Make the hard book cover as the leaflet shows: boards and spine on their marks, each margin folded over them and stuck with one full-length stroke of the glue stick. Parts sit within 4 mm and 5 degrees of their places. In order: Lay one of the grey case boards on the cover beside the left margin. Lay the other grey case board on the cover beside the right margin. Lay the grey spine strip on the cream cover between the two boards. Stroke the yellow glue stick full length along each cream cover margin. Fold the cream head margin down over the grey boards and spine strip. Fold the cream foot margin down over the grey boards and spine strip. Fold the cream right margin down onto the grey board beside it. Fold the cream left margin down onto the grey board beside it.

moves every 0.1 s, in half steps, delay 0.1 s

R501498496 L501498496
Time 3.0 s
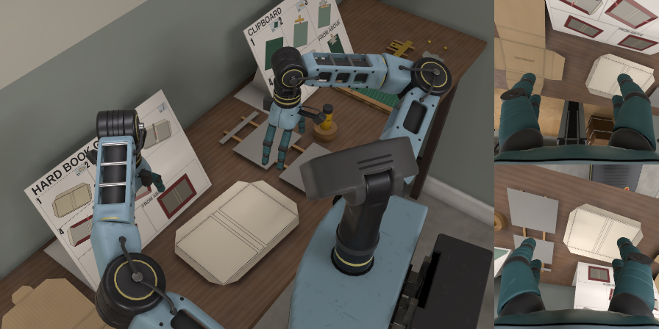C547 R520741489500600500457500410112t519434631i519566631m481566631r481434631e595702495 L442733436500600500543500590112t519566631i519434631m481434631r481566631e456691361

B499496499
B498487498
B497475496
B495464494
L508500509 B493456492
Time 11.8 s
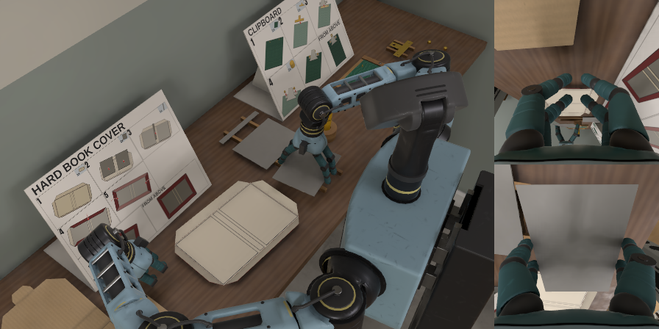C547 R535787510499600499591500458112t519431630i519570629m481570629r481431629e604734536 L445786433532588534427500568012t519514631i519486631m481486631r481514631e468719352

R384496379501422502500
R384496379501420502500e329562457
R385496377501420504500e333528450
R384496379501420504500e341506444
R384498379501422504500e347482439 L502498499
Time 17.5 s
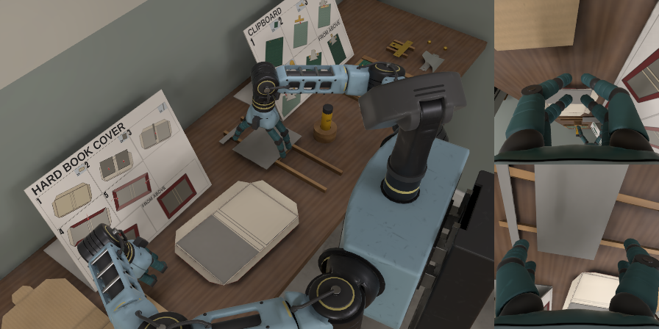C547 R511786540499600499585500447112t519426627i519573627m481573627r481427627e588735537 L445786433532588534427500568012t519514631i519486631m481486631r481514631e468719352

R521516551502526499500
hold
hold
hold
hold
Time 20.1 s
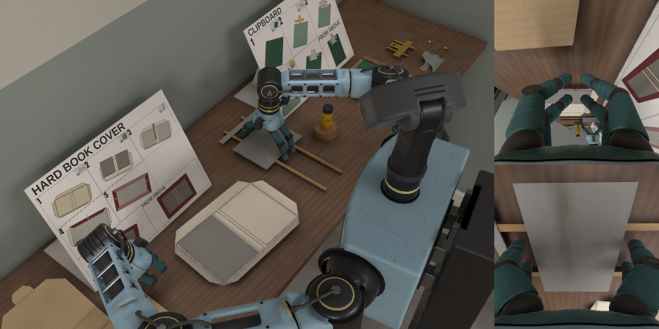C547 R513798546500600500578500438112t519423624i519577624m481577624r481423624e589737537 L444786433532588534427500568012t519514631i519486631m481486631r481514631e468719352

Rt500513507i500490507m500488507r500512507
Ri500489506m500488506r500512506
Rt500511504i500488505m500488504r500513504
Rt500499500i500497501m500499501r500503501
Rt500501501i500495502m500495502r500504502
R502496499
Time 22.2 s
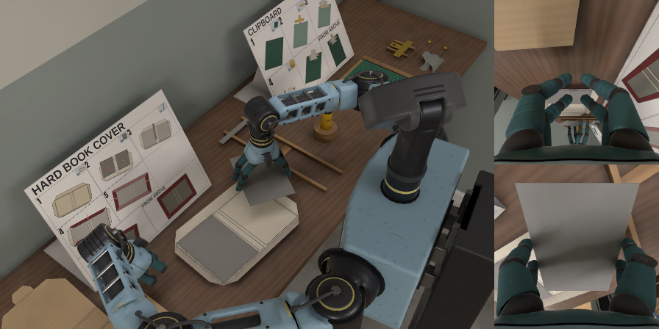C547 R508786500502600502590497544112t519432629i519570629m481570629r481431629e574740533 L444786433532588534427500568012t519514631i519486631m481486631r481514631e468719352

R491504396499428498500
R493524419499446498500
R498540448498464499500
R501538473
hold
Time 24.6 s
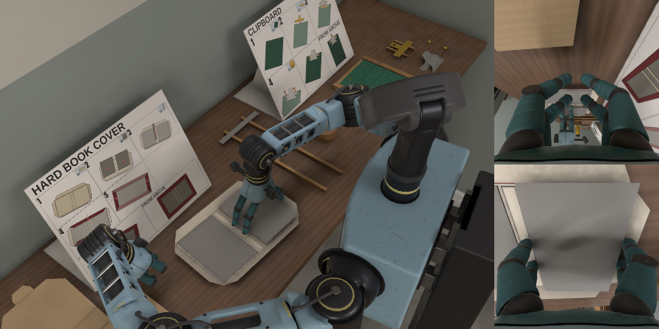C547 R506798485503600502567497574112t519430628i519571628m481571628r481430628e567746528 L444786433532588534427500568012t519514631i519486631m481486631r481514631e468719352

Rm500503499
Rm500502499r500498499
Rt500499499
R502498499502500501500
R499496498505502497500
R497494495508502494500t500499500
R495496495508502494500
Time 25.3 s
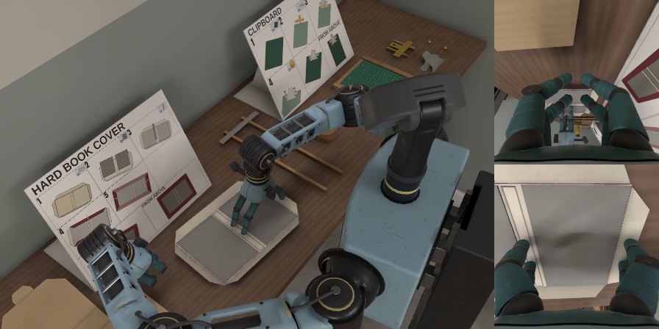C547 R506798485503600504567495574112t519427627i519573627m481574627r481427627e565746527 L444786433532588534427500568012t519514631i519486631m481486631r481514631e468719352

R494500492
hold
hold
hold
hold
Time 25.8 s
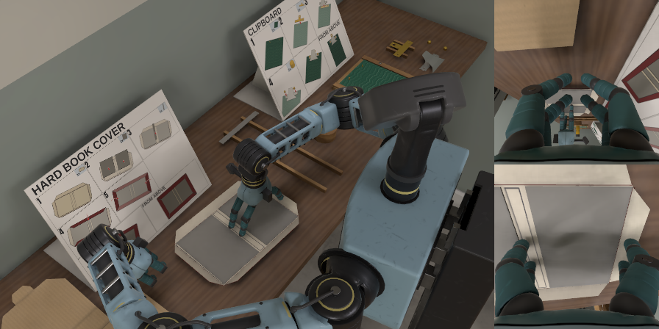C547 R505798484506600507568491573112t519426627i519573627m481574627r481427627e563746526 L444786433532588534427500568012t519514631i519486631m481486631r481514631e468719352

R501500498
R499500498
R499500496
R497500495
hold
R499500496
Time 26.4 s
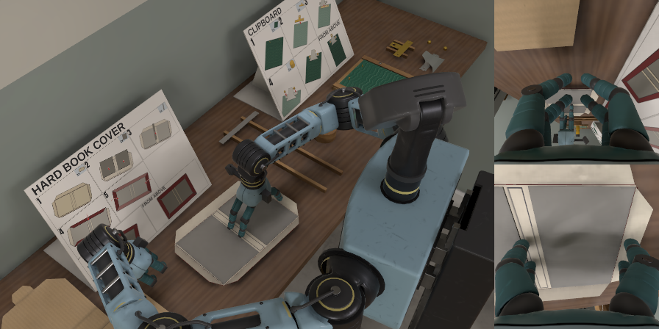C547 R504798483506600507568491573112t519426627i519573627m481574627r481427627e562746526 L444786433532588534427500568012t519514631i519486631m481486631r481514631e468719352

hold
R501500498
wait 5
R502500501t500500499
Rr500499499
hold
hold
Rt500500501
hold
R502486499t500509505i500489505m500488505r500511505
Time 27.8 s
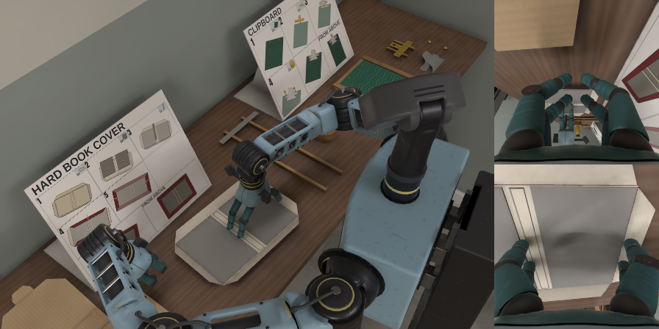C547 R504798483506600507568491573112t519426626i519573627m481574627r481426626e562746525 L444786433532588534427500568012t519514631i519486631m481486631r481514631e468719352

R502464499t500512504i500489504
R500442515500508500500t500513504i500489504m500489504
R497430543500522500500t500510501i500489501m500489501r500510502e503452526
R491438576499540502500t500513500i500487500m500487500r500513500e518446534
R487460606499556504500t500512500i500488500m500488500r500512500
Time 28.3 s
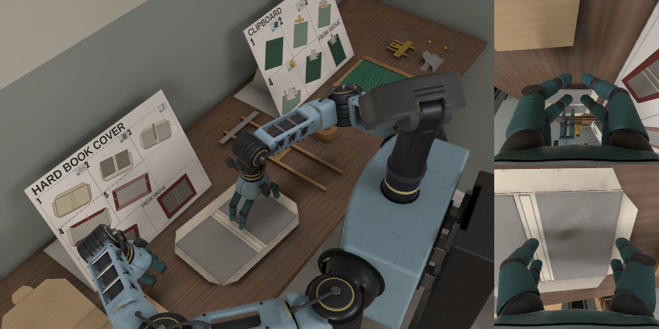C547 R503789486506600506572492569103t519441631i519560631m481560631r481439631e562740529 L444786433532588534427500568012t519514631i519486631m481486631r481514631e468719352

R484480626499568504500t500512500i500488500m500488500r500511500
R481492636499574504500t500512500i500488500m500488500r500512500
R482496640501576504500t500512500i500487500m500488500r500512500
R482498640501576504500t500512500i500488500m500488500r500512500
R482500640500576506500t500512500i500488500m500488500r500512500
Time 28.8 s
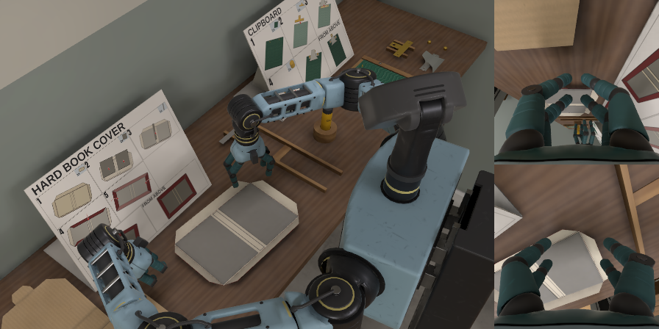C547 R500786512505600502596494527066t519460631i519542631m481542631r481456631e570736534 L444786433532588534427500568012t519514631i519486631m481486631r481514631e468719352

R481498642502576507500t500512500i500488500m500488500r500512500
R481500642502574507500t500511500i500488500m500488500r500512500
R482498640503574505500t500505500i500494500m500493500r500512500
R482498638503574505500t500504500i500495500m500495500r500505500
R481498636503574505500i500496500m500496500r500505500
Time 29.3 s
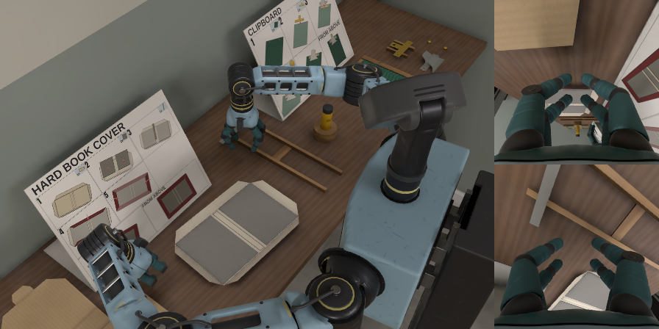C547 R496786541503600500597497475037t519475631i519528631m481528631r481472631e570734534 L444786433532588534427500568012t519514631i519486631m481486631r481514631e468719352

R485502622503568505500t500504499i500494499m500494499r500504499
R489508599503554505500t500501500i500497500m500497500r500502500
R494510567503538505500t500499500i500499500m500499500r500501500
R497506534
Rt500499500
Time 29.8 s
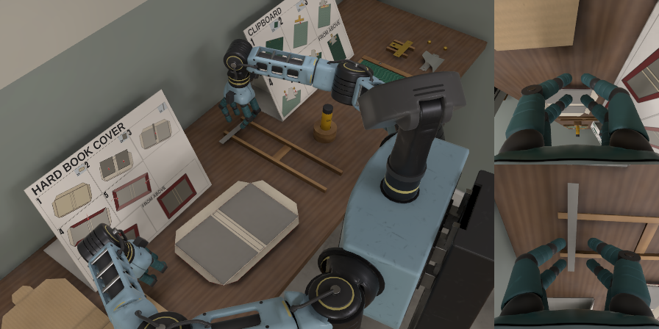C547 R493787562500600499579499439031t519477631i519524631m481524631r481476631e564732532 L444786433532588534427500568012t519514631i519486631m481486631r481514631e468719352

R499500502
hold
hold
R501514498i500499500m500499500r500501500
R501528498t500503499i500495499m500495499r500505499
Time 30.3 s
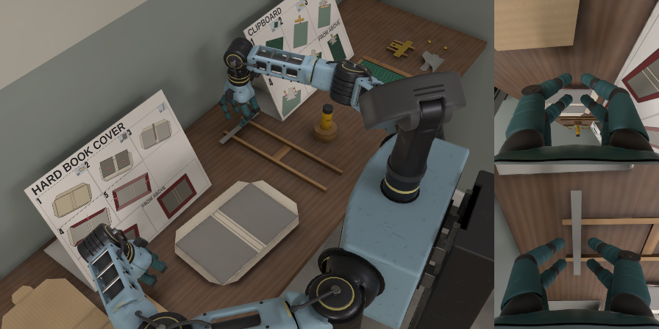C547 R493787563500600500578500437032t519476631i519524631m481524631r481476631e563732532 L444786433532588534427500568012t519514631i519486631m481486631r481514631e468719352

R502538499t500501500i500499500m500499500r500501500
R502542499t500503499i500496499m500495499r500505499
R502538499t500499500i500501500m500501500r500500501
R502532499t500500501
R503522497t500500501
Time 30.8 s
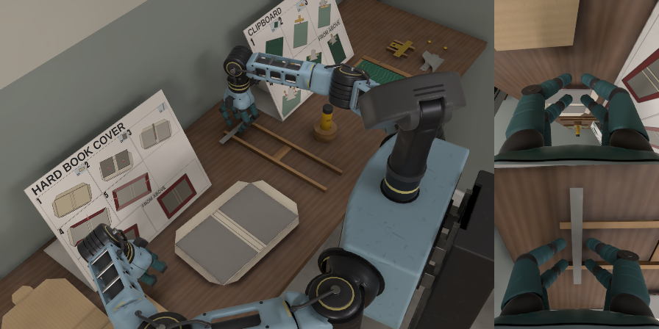C547 R492795563500600500578500437027t519478630i519521630m481521631r481479631e562735531 L444786433532588534427500568012t519514631i519486631m481486631r481514631e468719352

Rr500499500
hold
hold
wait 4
R501496496
hold
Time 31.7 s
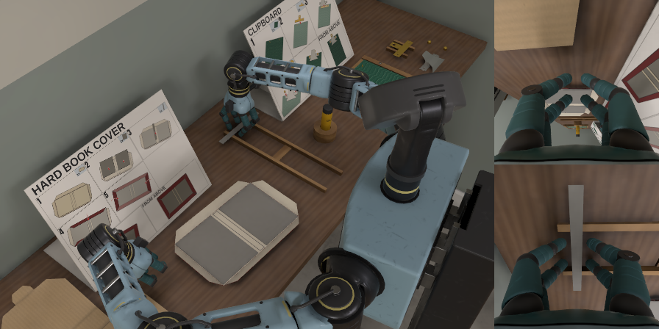C547 R493797563500600500578500437028t519478631i519522631m481522631r481478631e562735531 L444786433532588534427500568012t519514631i519486631m481486631r481514631e468719352

hold
hold
R502498499t500505500i500496501m500496501r500506500
hold
Rt500506500m500496501
Rt500504500i500495500m500494500r500505500
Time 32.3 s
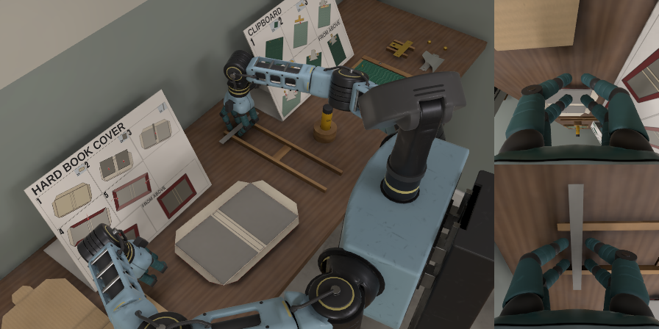C547 R492797563500600500578500437020t519483631i519519631m481519632r481483631e562735531 L444786433532588534427500568012t519514631i519486631m481486631r481514631e468719352

Rt500502499i500497499m500496499r500503499
Rt500502499i500496499m500496499r500504499
R502494499t500501500i500498500r500501500
R503474497i500499500r500501500
R503452490500498500500t500501500i500498499m500497499r500502499
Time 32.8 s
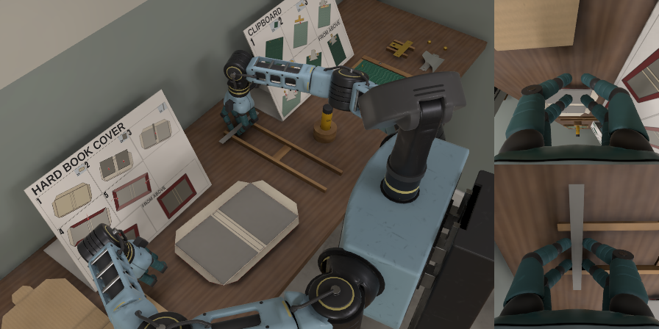C547 R493796563500600500578500437015t519485631i519516631m481515631r481485631e563735531 L444786433532588534427500568012t519514631i519486631m481486631r481514631e468719352

R503442459500482500500i500498499r500503499
R503442420501464498500
R504460381501444498500
R505478354498432499500
R507492340498426499500
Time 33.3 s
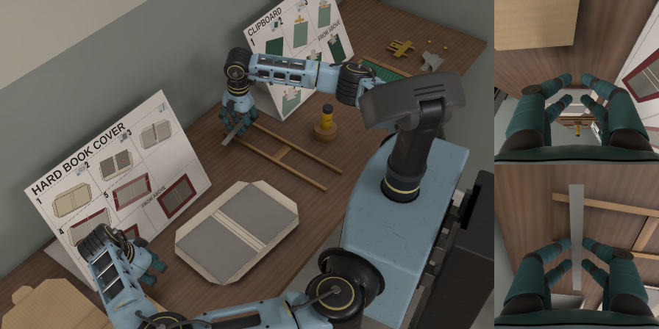C547 R492787547499600501591501459014t519485631i519515631m481515631r481485631e568734534 L444786433532588534427500568012t519514631i519486631m481486631r481514631e468719352

R507498334498424499500
R507500332499422498500
R507500332499422498500
R507500332499420498500
R505498331498422499500
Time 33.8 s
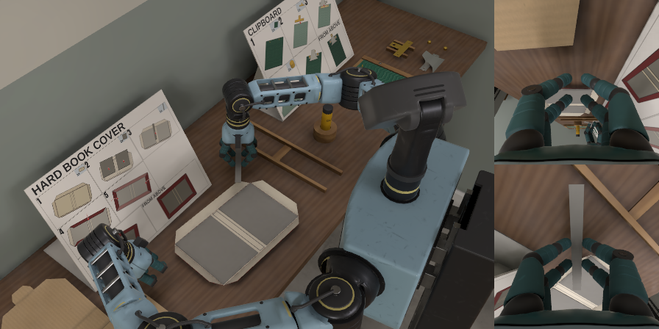C547 R493786514500600502599500512014t519485631i519515631m481515631r481485631e567737532 L444786433532588534427500568012t519514631i519486631m481486631r481514631e468719352

R505500331496422499500
R505498333496422499500
R506500336498422499500
R506504344498426499500
R506520379498442499500
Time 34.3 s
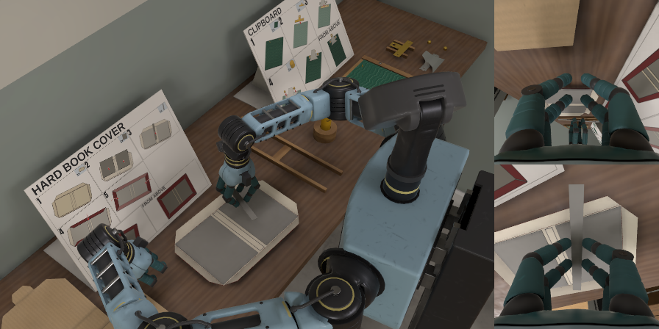C547 R493787481500600501579500561014t519485631i519515631m481515631r481485631e555740525 L444786433532588534427500568012t519514631i519486631m481486631r481514631e468719352

R506536419498462499500
R505534458
hold
Ri500499500
hold
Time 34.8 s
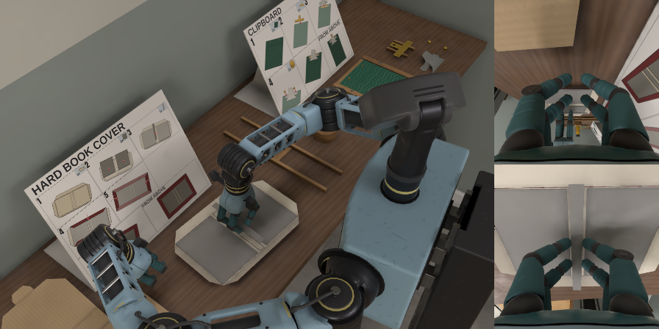C547 R493792471500600500568500573014t519485631i519515631m481515631r481485631e551742520 L444786433532588534427500568012t519514631i519486631m481486631r481514631e468719352

Rm500498500
hold
hold
Rm500498499
R501500502
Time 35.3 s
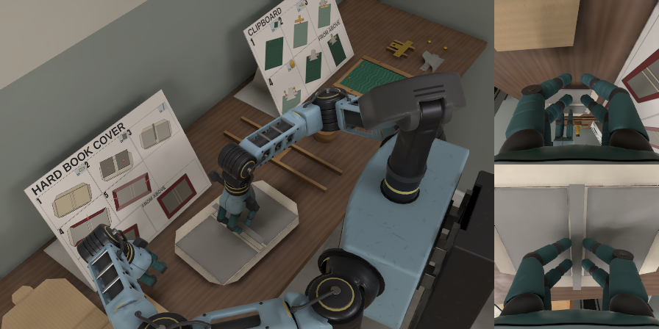C547 R493792471500600500568500573014t519485631i519516631m481515631r481485631e551742520 L444786433532588534427500568012t519514631i519486631m481486631r481514631e468719352

hold
R501500502
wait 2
R501510502
R501520502500498500500
R501524502
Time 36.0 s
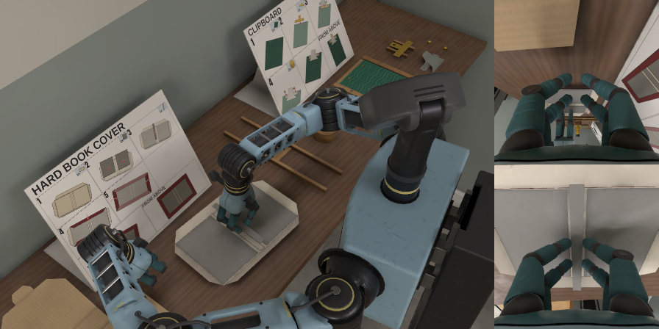C547 R493793471500600500568500573014t519485631i519516631m481515631r481485631e551743520 L444786433532588534427500568012t519514631i519486631m481486631r481514631e468719352

R502522501
R502520501
R502516501
R502510501
hold
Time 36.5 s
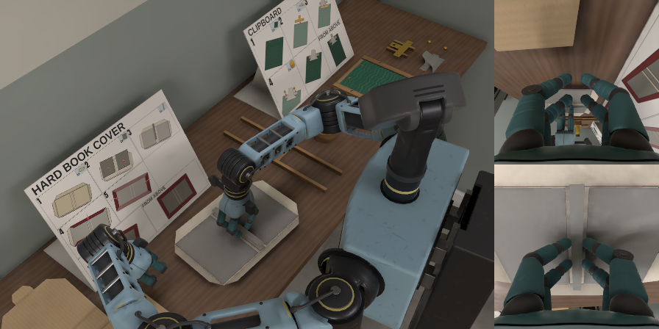C547 R493797471500600500567500574014t519485631i519516631m481515631r481485631e552744520 L444786433532588534427500568012t519514631i519486631m481486631r481514631e468719352

hold
hold
Rr500501500
Ri500499500m500499500
Rt500499500i500501500m500501500r500499500
Rt500496500i500504500m500504500r500497500
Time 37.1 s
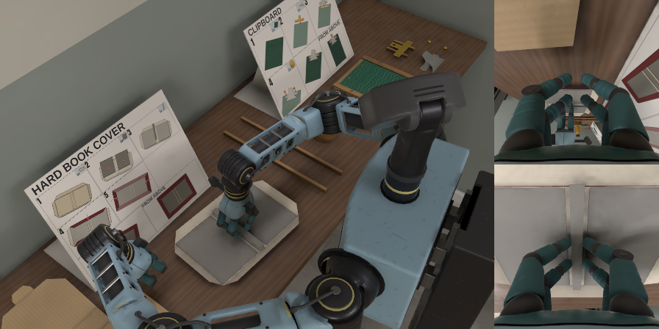C547 R493798471500600500567500574014t519485631i519516631m481515631r481485631e552744520 L444786433532588534427500568012t519514631i519486631m481486631r481514631e468719352

Rt500494500i500506500m500506500r500495500
Rt500493500i500506500m500507500r500493500
hold
hold
Rr500498500
